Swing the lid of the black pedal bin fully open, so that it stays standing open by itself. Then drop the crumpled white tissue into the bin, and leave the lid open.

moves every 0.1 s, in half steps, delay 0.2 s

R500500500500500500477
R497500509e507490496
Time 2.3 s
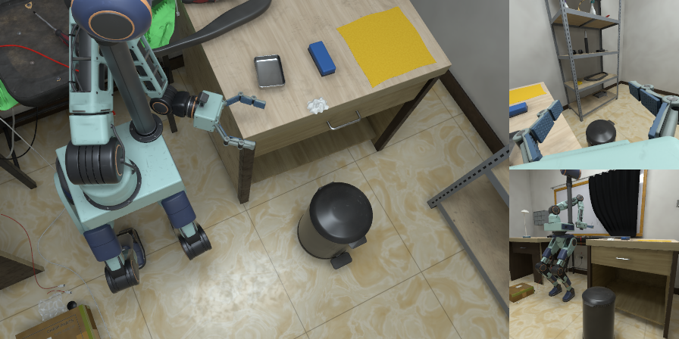C569 R520782393597507477479480404138e423695425

R491498526501502502460e509480489
R482498548505504504460e506470484
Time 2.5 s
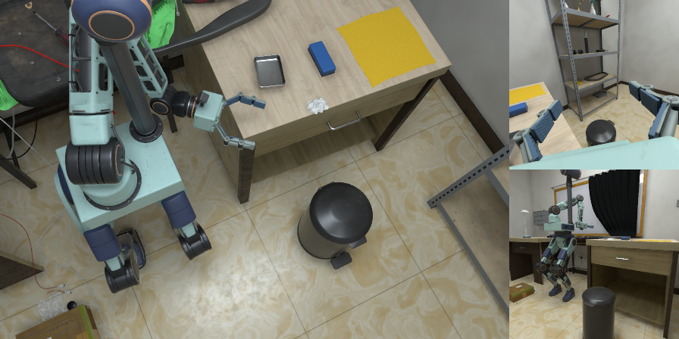C569 R519782393597507477479480404136e423695425

R473496574506506506460e501466480
R463498588507506510461
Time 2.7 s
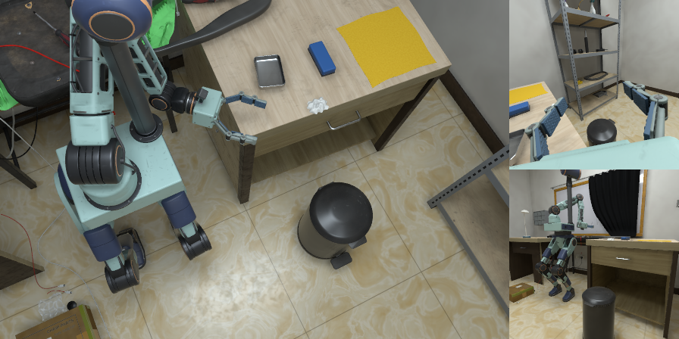C569 R518781396597508476478481404115e424693424

R452498590506506513460e499466477
R441498588504504517467e499468477
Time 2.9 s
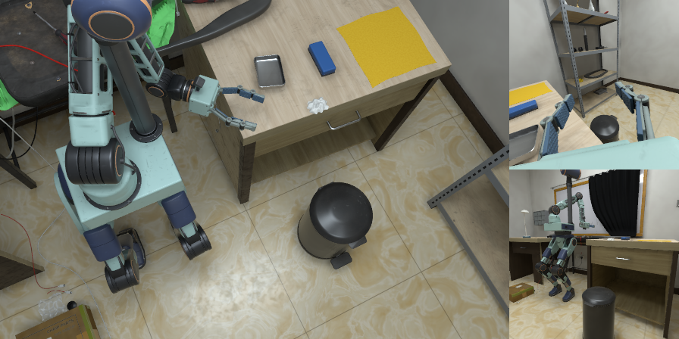C569 R515781405596511474476483404086e424689422

R434498585501502519460
R425500579498500523473
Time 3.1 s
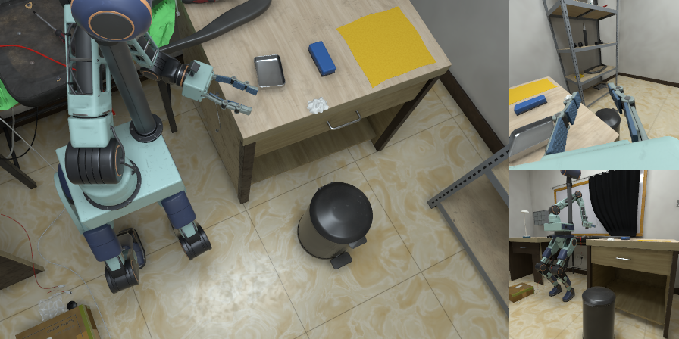C569 R509781415595517472475484405057e424686419

R418502572497498524464e500474478
R410502560495496528500e503476479
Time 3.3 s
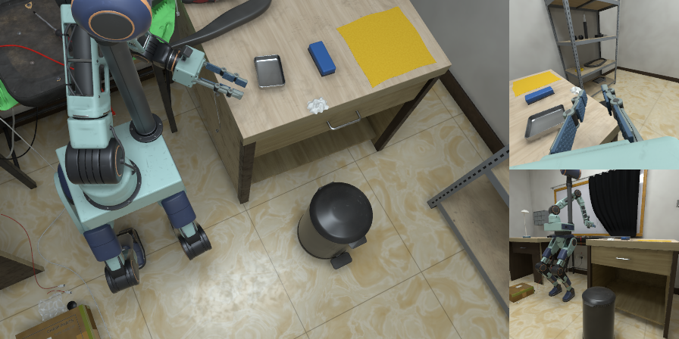C569 R501781424593524471475481405028e423682417

R407502551490494528500e503476479
R401502540487490531500
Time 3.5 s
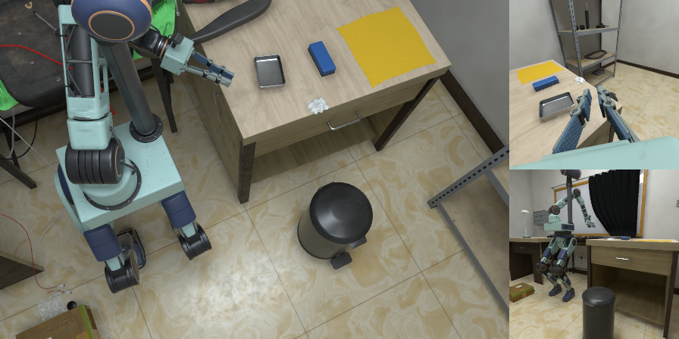C569 R492781432590533472478478405010e423680414

R402504530484488530500
R402502520483486528500e500484486
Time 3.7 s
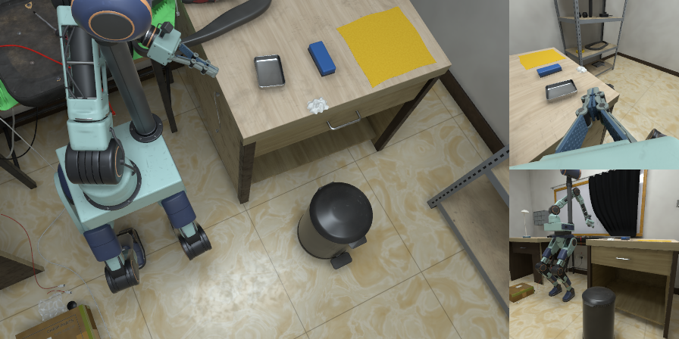C569 R481781437587542472484472406000e423677412

R406504510482486527500e498486487
R409502501480486528500e486484483
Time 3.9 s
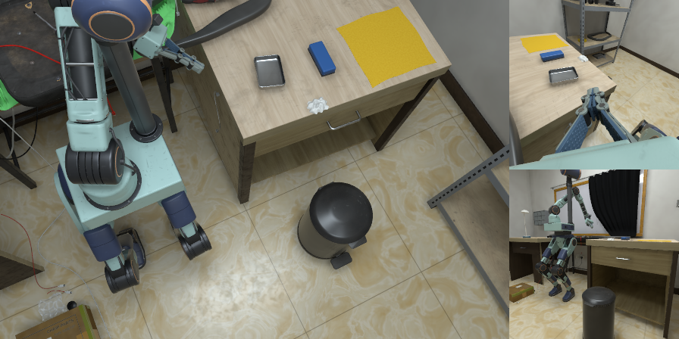C569 R470782440583550474492464407000e422675410

R412502492479484526500e482484481
R415500485479482526500e488484482
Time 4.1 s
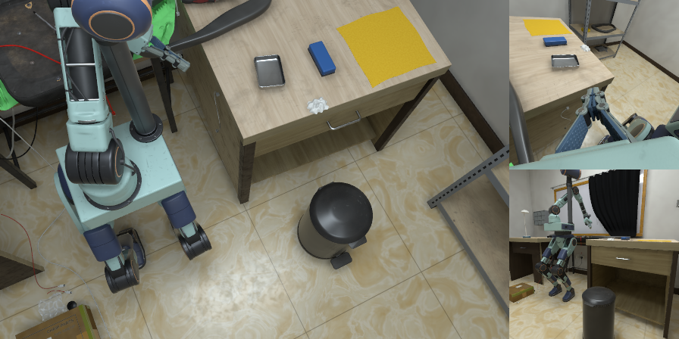C569 R460782441579556475501458409000e422673408

R418500478478482525500
R422498473480484523500
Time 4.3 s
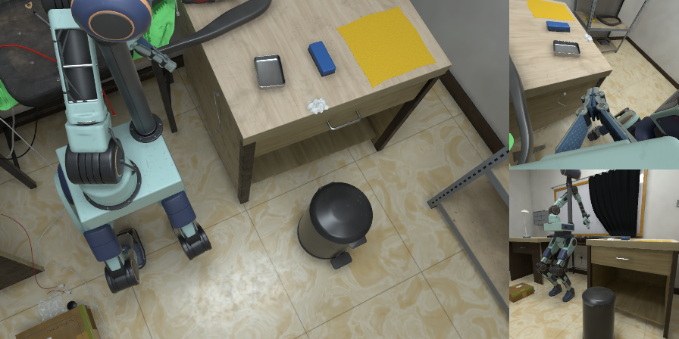C569 R450782440575562475511451414000e420671406

R423494468478482525500
R427490463478482525500
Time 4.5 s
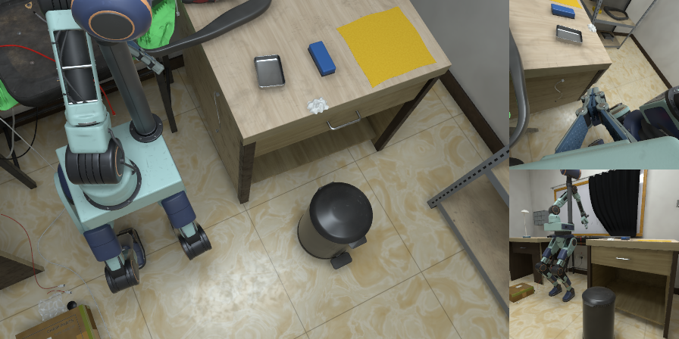C569 R441782437571566475522446419000e419669404

R432488459481484525500
R431486455479484526500
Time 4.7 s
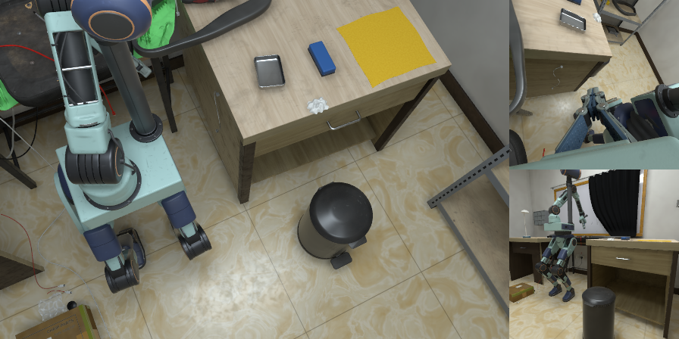C569 R433781434566570474533442426000e419668402

R432482452480484528500e500476464
R433476451483484528500
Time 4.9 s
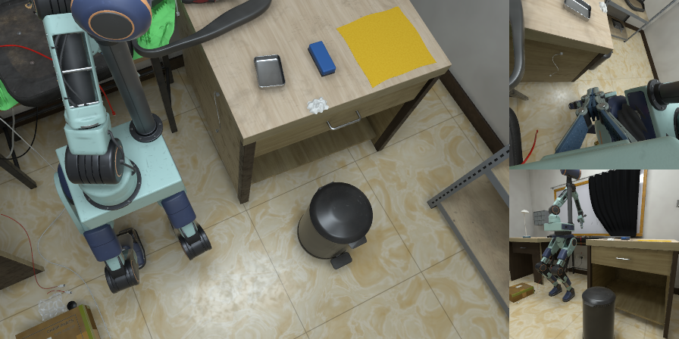C569 R425780429561575473543440432000e419665399

R434470448483484528500e500470450
R435464447486484529500e500468442
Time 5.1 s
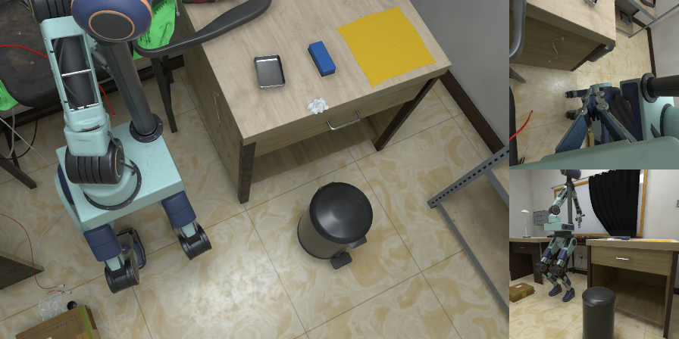C569 R417777424555579471554441440000e419663395

R434458445488484529500e511468437
R439448442491484530500e525468430
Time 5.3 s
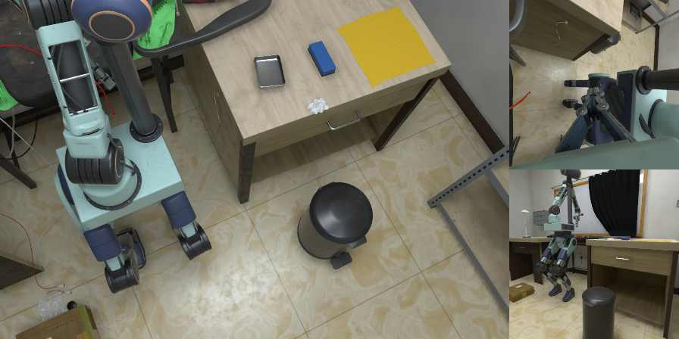C569 R410774418548582470564444447000e419659390

R443438440496482529500e517466407
R448424441502484528500
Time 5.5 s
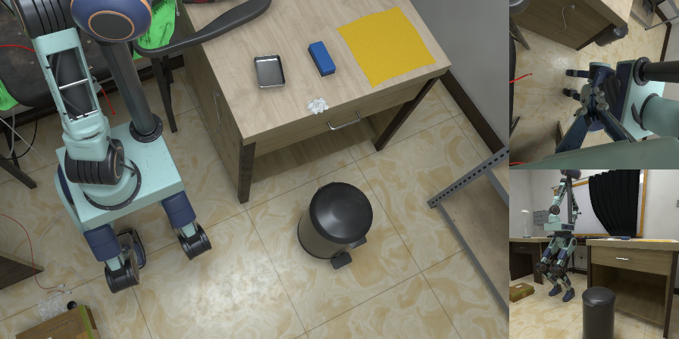C569 R403769412541586470573450453000e420655382

R456416445508486523500
R470412452517490518500
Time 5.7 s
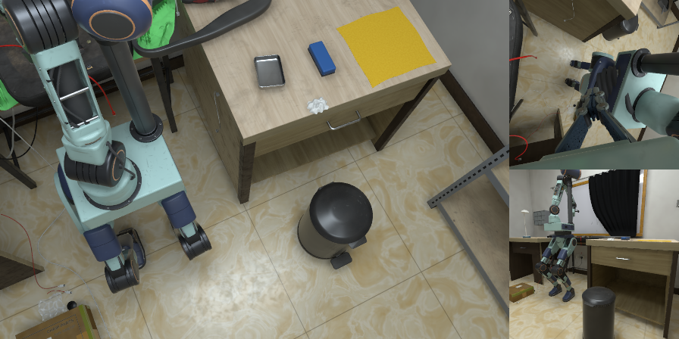C569 R396761405533590473581458459000e422652372

R484410458522494512500e452510311
R494408458527498508500e466530320
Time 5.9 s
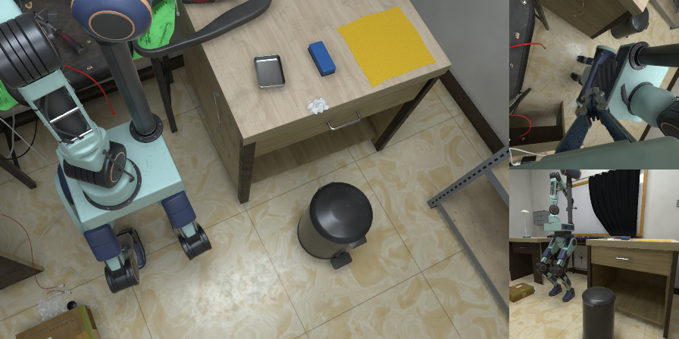C569 R392752400526594479586467462000e419648354

R506404459531500506500
R519404456532504505500
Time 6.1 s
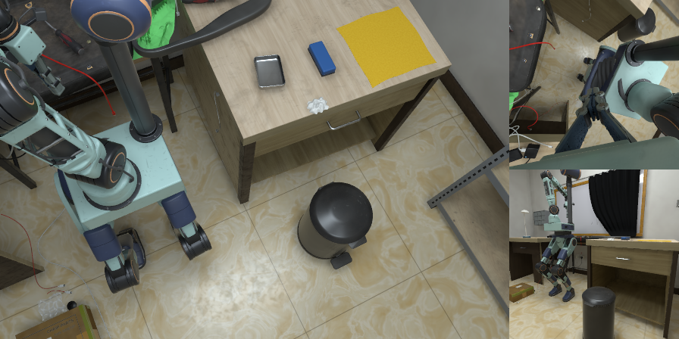C569 R391742395522597489588475460000e413649333

R526410453534510504500
R532414452534514504500
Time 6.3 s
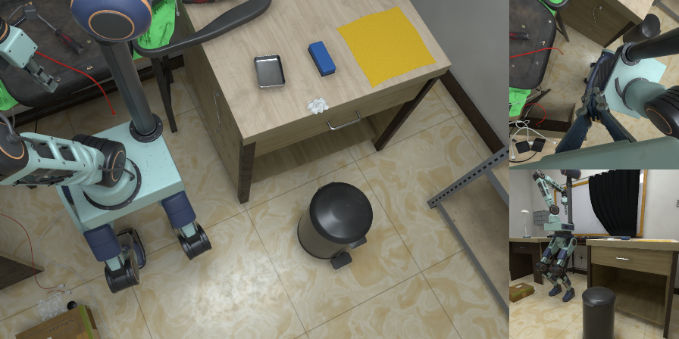C569 R391732391520598501589482458000e411654313

R540422449532514505500e484590390
R547430449532518505500e476594403
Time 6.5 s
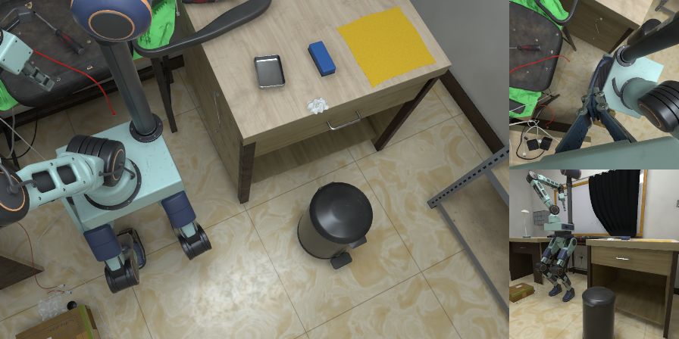C569 R394722386518598513588490453000e411662298

R549442448529522504500e487586424
R556448448528524505500e497578439
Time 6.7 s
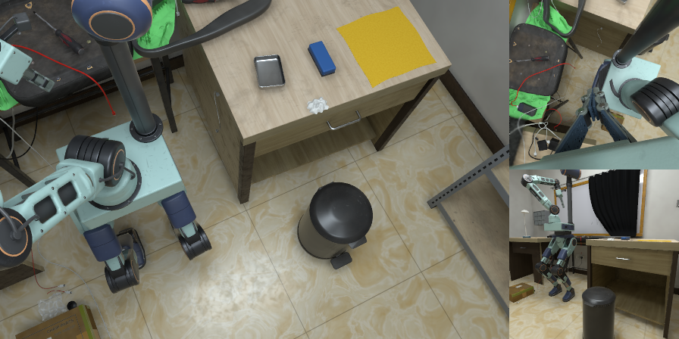C569 R399714380516596525585499448000e410672285

R559458451523526506500e496570452
R561468454523528506500e490566461
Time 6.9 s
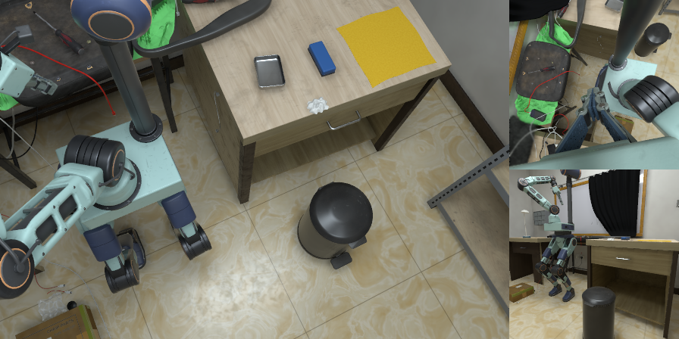C569 R404708374516593534581508442000e409682276

R561478459521530505500
R563484465518534505500
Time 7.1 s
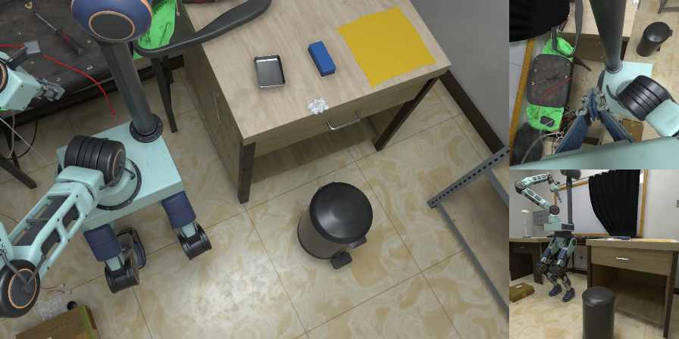C569 R410704369516590541575516436000e409690270

R562490470514536507500
R561494476513536505500
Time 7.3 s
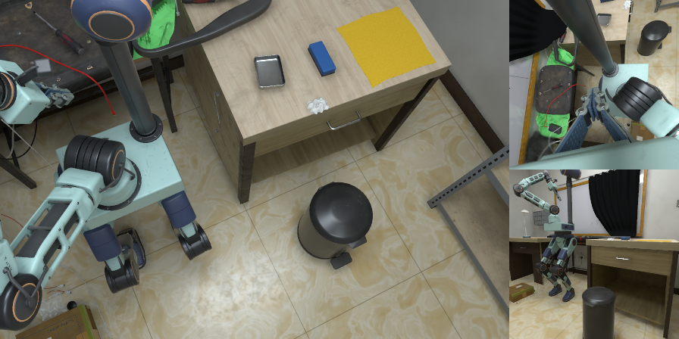C569 R416702365519586547567523430000e408697266

R561498480511538505500
R558500485508538504500
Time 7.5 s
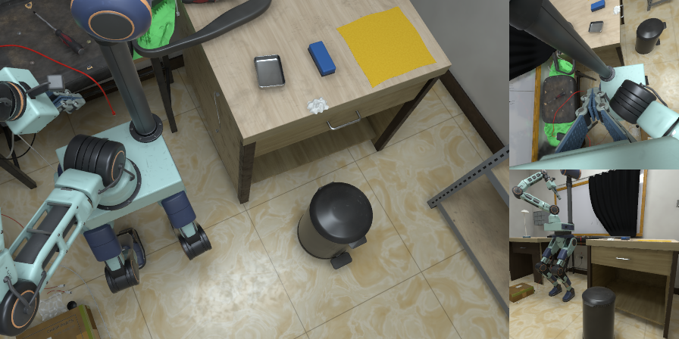C569 R423701362522584549557530423000e405702264

R557502488507538503500
R560502489507538503500
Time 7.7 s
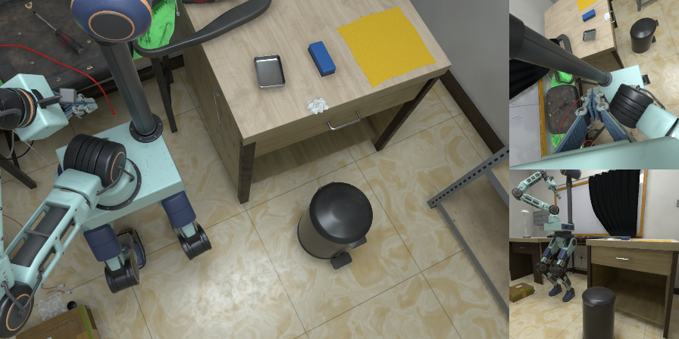C569 R429701360527583549546534418000e402705264

R560504493506538501500
R561506497504538502500
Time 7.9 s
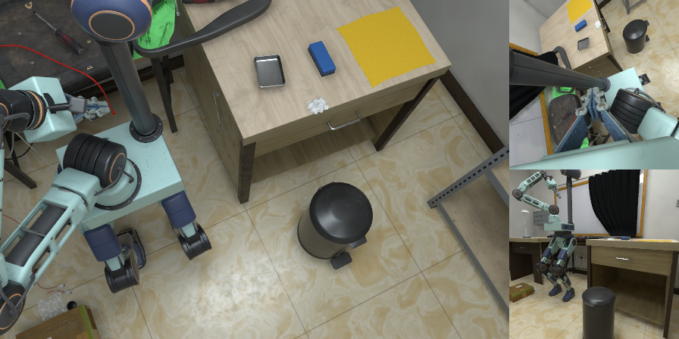C569 R435701358532582547533537413000e398706265

R562508499504538502500
R568510500503538501500
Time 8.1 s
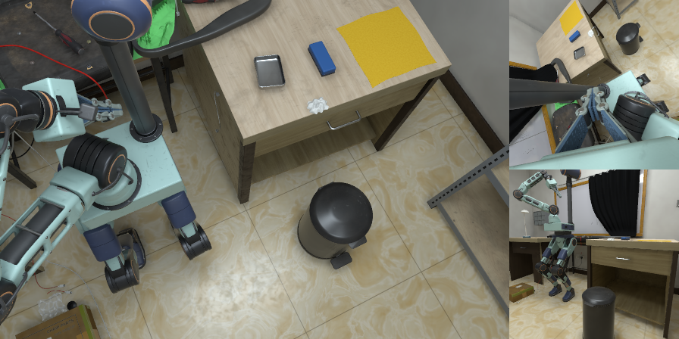C569 R442702358538582544520539410000e394705267

R572510502503538501500
R573512504503536501500
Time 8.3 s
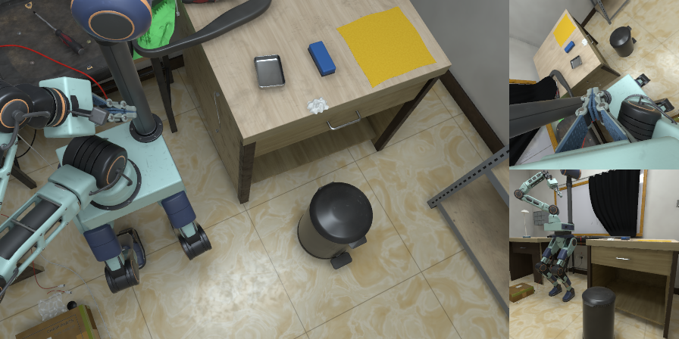C569 R449703358542582539507540409000e390703269

R577518504502536499500
R585524505502538499500
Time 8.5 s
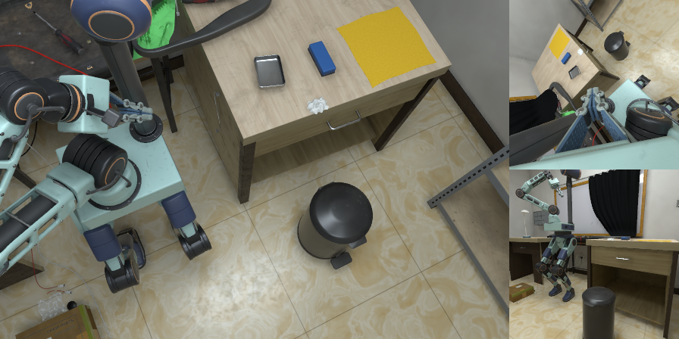C569 R457704358547582533494541409000e386699273

R592528508502538499500e493438551
R599534508501536497500
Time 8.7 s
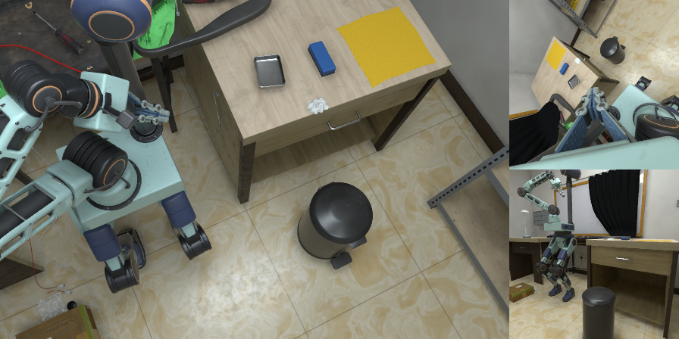C569 R466706358551582527481541411000e383694278

R599542508501532497500
R597550507501530497500
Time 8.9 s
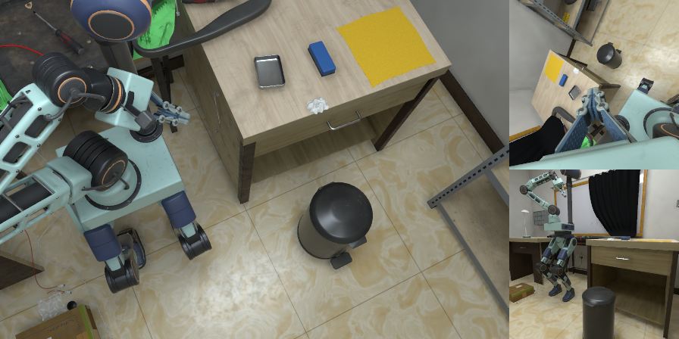C569 R476709359554582520469541414000e383687283

R594556504499526496500
R590558502499522496500
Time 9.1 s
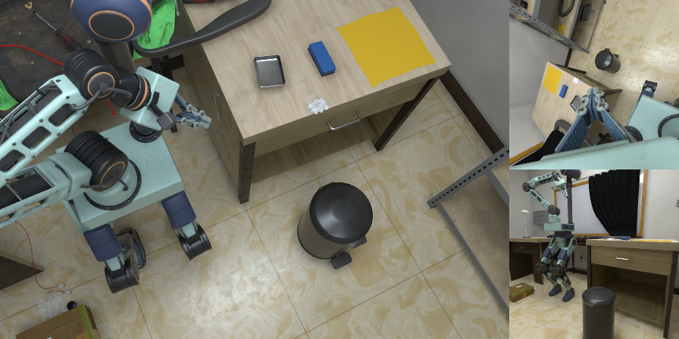C569 R487714360556582513459541419000e384678290

R583562502501520494500
R568554500501516494500e537452559
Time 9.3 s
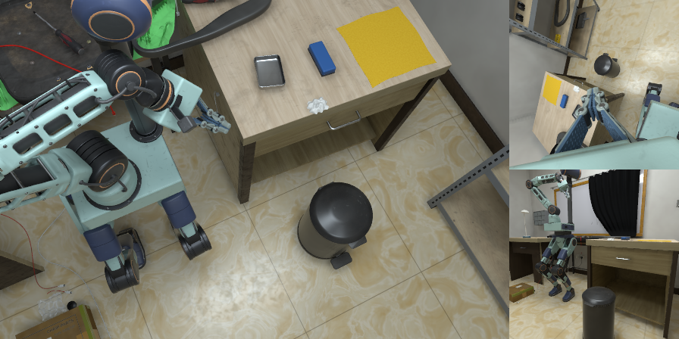C569 R497721360558581508452541423000e386671298

R545538499501510497500
R526524499501506497500
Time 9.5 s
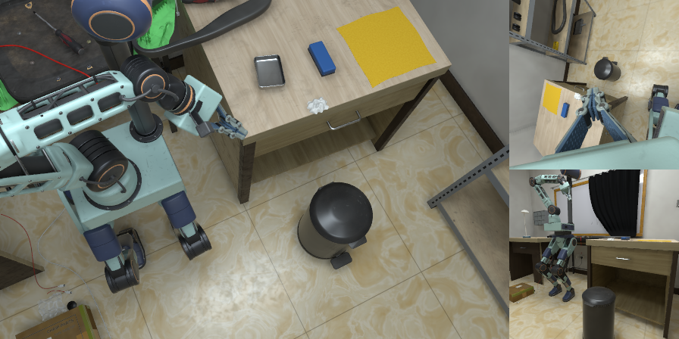C569 R505728360559581504447542426000e390663307

R511510502
hold
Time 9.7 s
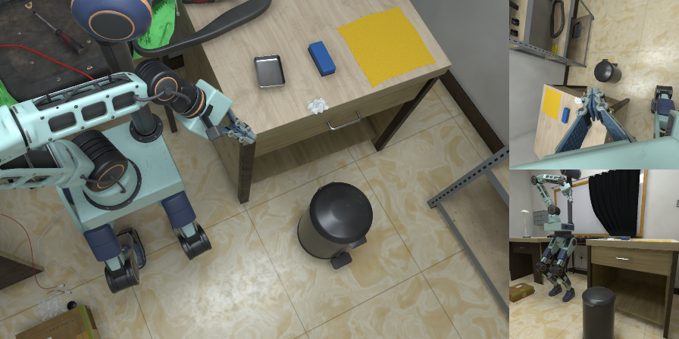C569 R509731360559580502445542428000e394660311

R500500500
hold
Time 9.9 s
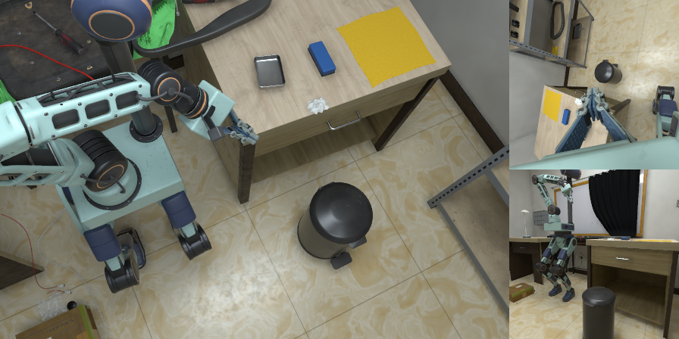C569 R510732360560580501445543429000e395659313

R504504495497500499500
R514510486494500499500
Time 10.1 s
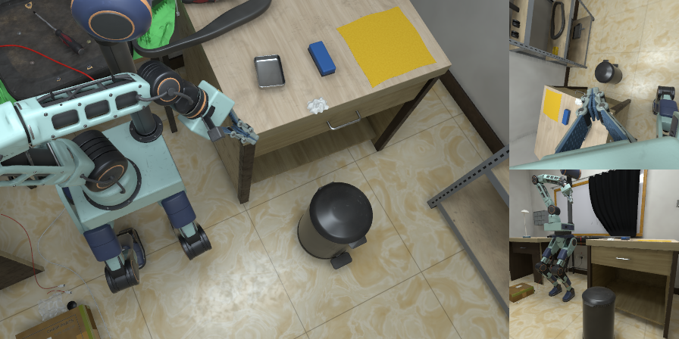C569 R510732360560580502445543429000e395659313

R528522474489498498500
R546534457482494495500
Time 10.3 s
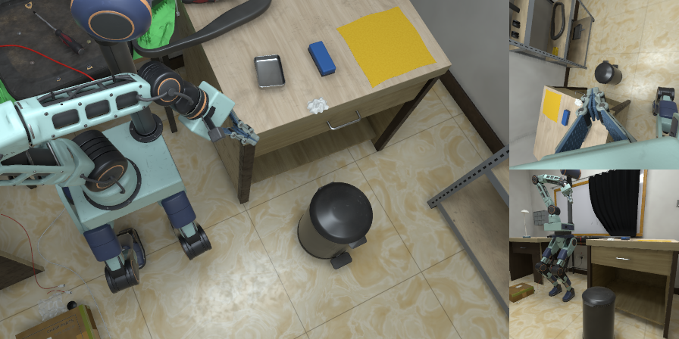C569 R511732359561580500445542428000e395658313

R558540446477490494500
R567544443475488495500
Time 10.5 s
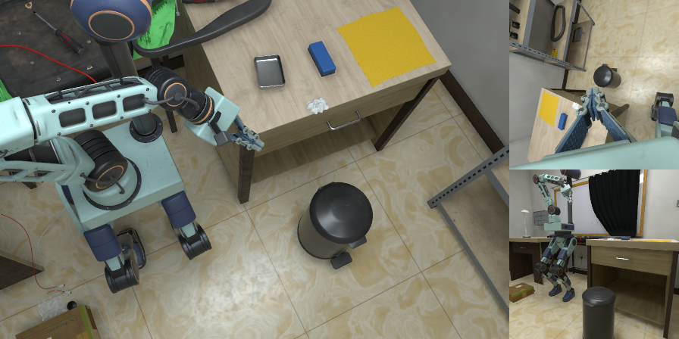C569 R515735356561579497446539425000e397657316

R575546443476486497500
R580548444479484497500
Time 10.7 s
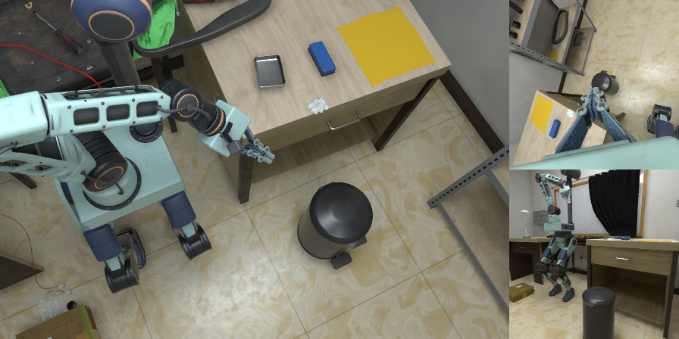C569 R521740350563577493450533420000e401654321

R582548447481482496500
R581548452482482498500
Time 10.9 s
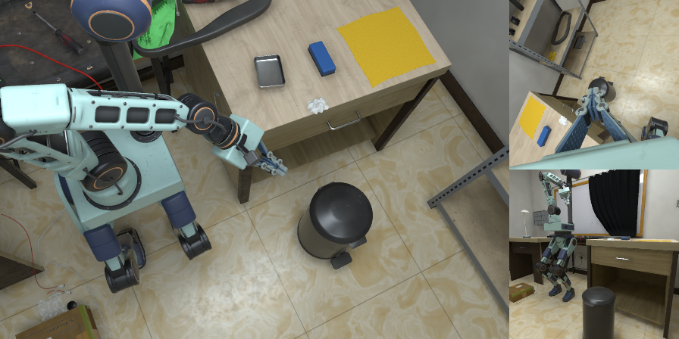C569 R530745343564576490455526415000e408651328

R570542460486484500500
R548528475492488498500
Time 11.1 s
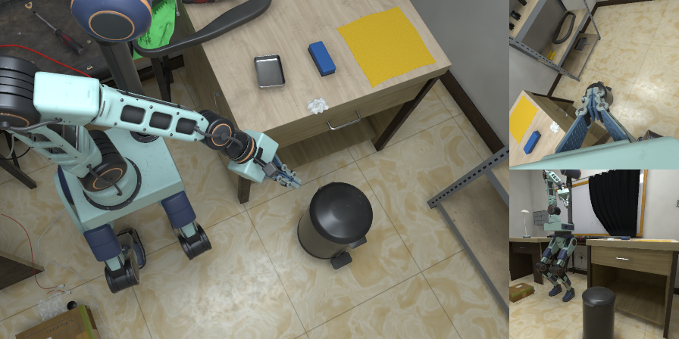C569 R539751338565575490461521410000e418648335

R532512483495492496500
R526508485496494498500
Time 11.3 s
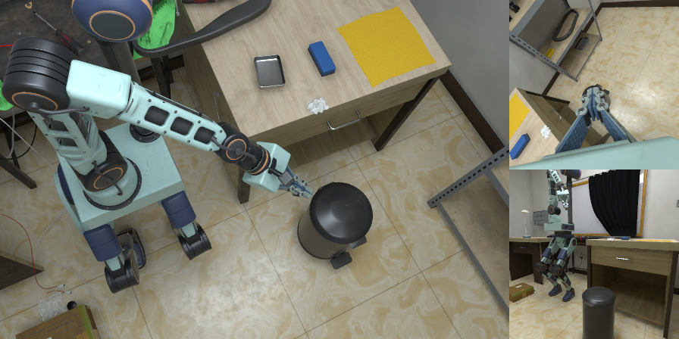C569 R545755334565575490466516407000e429648343

R527512487497494499500e534504504
R525514488497494499500e533506492
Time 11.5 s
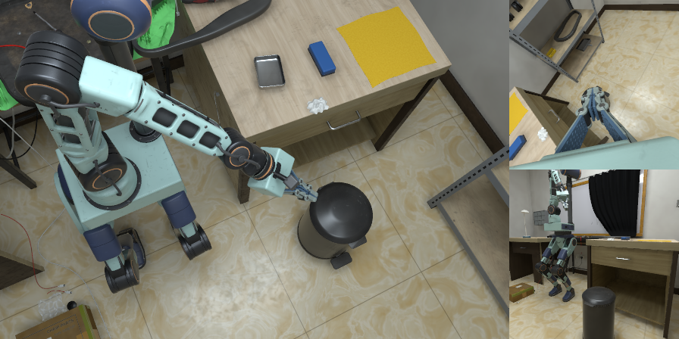C569 R548756333567574490469515406000e433648346

R525518483497494499500e535506488
R532522483497492499500e542508484
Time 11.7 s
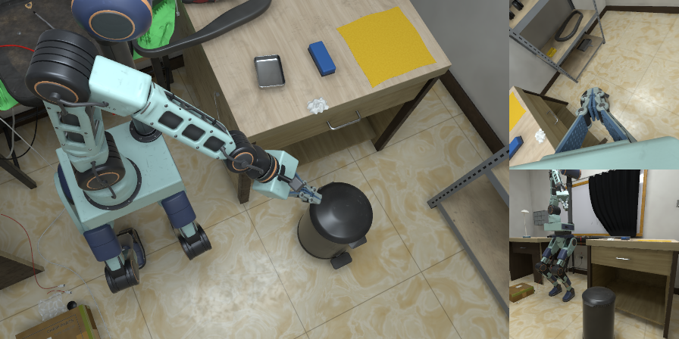C569 R550758332567574490471514405000e437648347

R544534480494488499500e562514478
R559548473494486499500
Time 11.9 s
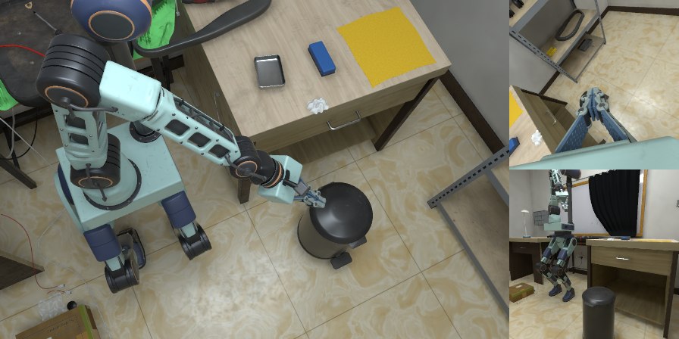C569 R554760330567574491473513405000e441649346

R568562469493482497500
R569566470492480496500
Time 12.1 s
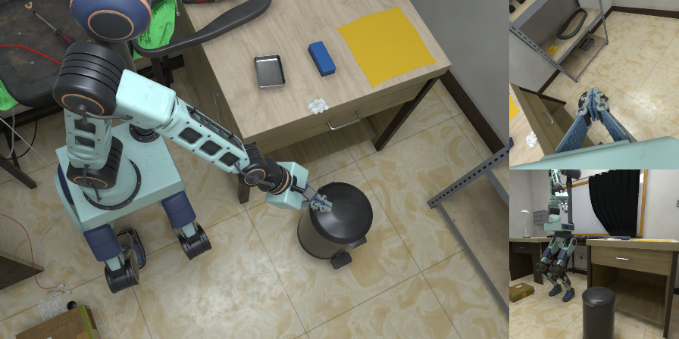C569 R559764328568573493478511403000e447650343

R570574472494478494500
R568578471495478496500
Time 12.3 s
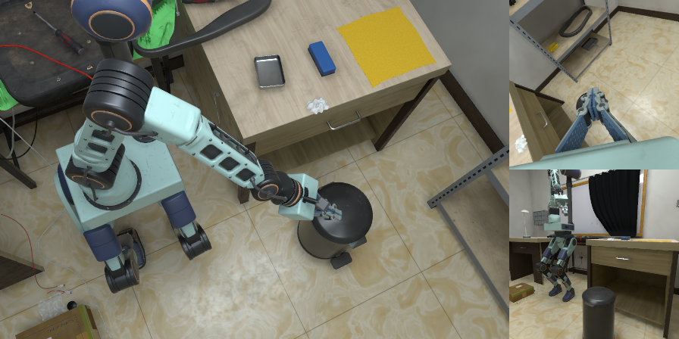C569 R566771325569573496485509402000e457654339

R561582473497480495500
R557584481496480493500
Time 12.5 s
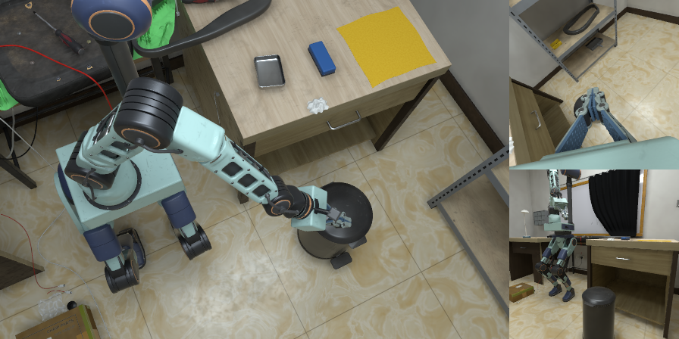C569 R574780322570571501493507400000e468660335

R554588483496478493500e575580457
R550592485497478492500e570586453
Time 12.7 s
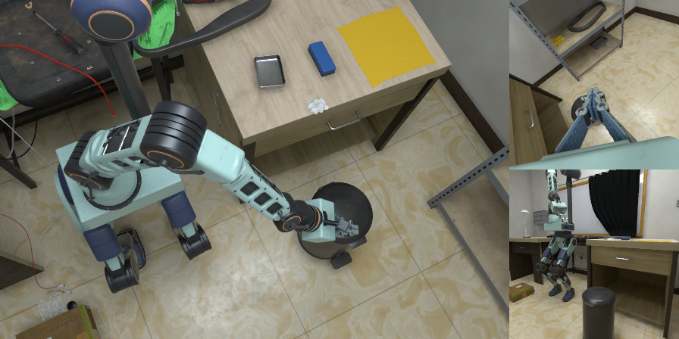C569 R581789319571570505501506400000e477667329

R544594490499480491500e564592459
R538598496498480489500e559598465
